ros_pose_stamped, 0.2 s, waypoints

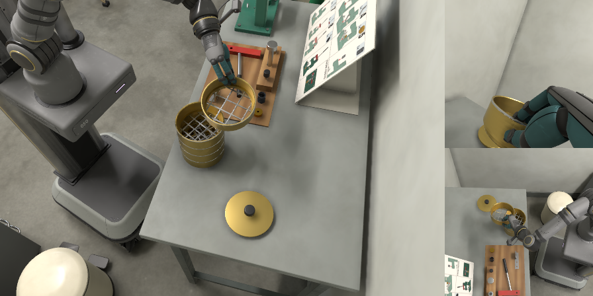R 538 177 242, 57 -6 -82, 39 -85 34, 0, tips 14 32 104, 17 46 105, 3 43 104. Base. Camera 836 -308 882, -29 42 -86, 84 54 -2
pose: {position: {x: 0.5380, y: 0.1765, z: 0.2420}, orientation: {x: 0.921, y: 0.246, z: 0.281, w: 0.109}}
gripper: {position: 0.0000}
thumb: {thumb_x: 0.0135, thumb_y: 0.0325, thumb_z: 0.1040}
index: {index_x: 0.0175, index_y: 0.0455, index_z: 0.1055}
middle: {middle_x: 0.0034, middle_y: 0.0430, middle_z: 0.1040}
base: {forward: 0.0000, left: 0.0000, turn_left: 0.000}

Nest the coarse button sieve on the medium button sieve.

pose: {position: {x: 0.4860, y: 0.1569, z: 0.2367}, orientation: {x: 0.928, y: 0.218, z: 0.278, w: 0.118}}
thumb: {thumb_x: 0.0141, thumb_y: 0.0433, thumb_z: 0.0997}
index: {index_x: 0.0169, index_y: 0.0364, index_z: 0.1020}
middle: {middle_x: 0.0035, middle_y: 0.0413, middle_z: 0.1030}
base: {forward: -0.0001, left: 0.0001, turn_left: 0.000}
